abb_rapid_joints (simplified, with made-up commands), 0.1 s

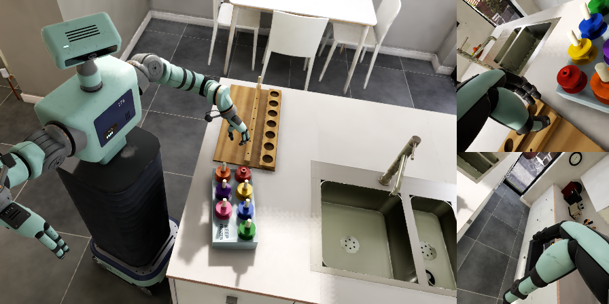R joints -18 106 70 92 149 -127 60, 312 -466 503, 0 0 -100, 100 0 0, 81, tips 13 -10 103, 18 89 104, 3 90 105. L joints 29 47 -13 130 84 -127 90, 427 244 173, 0 -1 -100, -100 -1 0, 27, tips 13 -19 104, 20 -59 105, 6 -59 105. Torso joints 356. Base. Camera 728 -578 1160, -24 59 -77, 89 46 8
T_ROB_R: MoveAbsJ [-17.7,105.9,70.2,92.3,148.5,-126.8,60.1], v10, fine, tool0;
T_ROB_R: g_MoveTo 80.6;
T_ROB_R: Set_thumb [12.6,-10.3,103.3];
T_ROB_R: Set_index [17.8,89.0,104.3];
T_ROB_R: Set_middle [3.4,89.6,105.3];
T_ROB_L: MoveAbsJ [29.3,47.4,-13.2,130.1,84.3,-127.0,90.0], v10, fine, tool0;
T_ROB_L: g_MoveTo 27.1;
T_ROB_L: Set_thumb [12.7,-19.5,104.4];
T_ROB_L: Set_index [20.4,-59.1,105.2];
T_ROB_L: Set_middle [5.8,-59.4,105.4];
Set_torso [355.8];
Set_base [0.0,0.0,0.0];

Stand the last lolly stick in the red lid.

T_ROB_R: MoveAbsJ [-17.8,106.1,70.0,92.2,148.4,-126.5,59.9], v10, fine, tool0;
T_ROB_L: MoveAbsJ [21.3,51.5,-4.5,130.8,83.9,-122.8,84.1], v400, fine, tool0;
T_ROB_L: g_MoveTo 27.3;
T_ROB_L: Set_thumb [12.7,-19.4,104.3];
T_ROB_L: Set_middle [5.8,-59.5,105.4];
Set_base [-0.1,-0.1,0.0];
